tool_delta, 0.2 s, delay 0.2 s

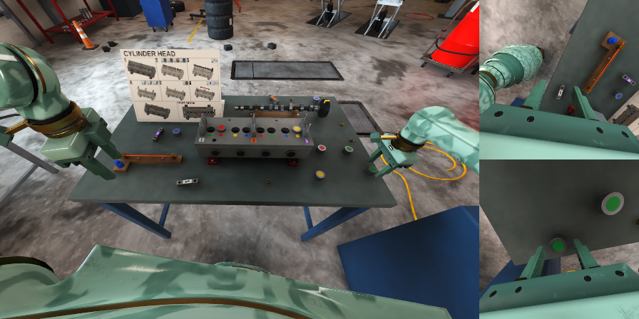R 503 492 329, -1 100 -1, 3 1 100, 56. L -305 313 217, 1 100 0, -19 0 98, 51. Base. Camera 529, 0 80 59, 100 0 0

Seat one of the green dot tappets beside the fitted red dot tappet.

R502499507500500500500 L500500499
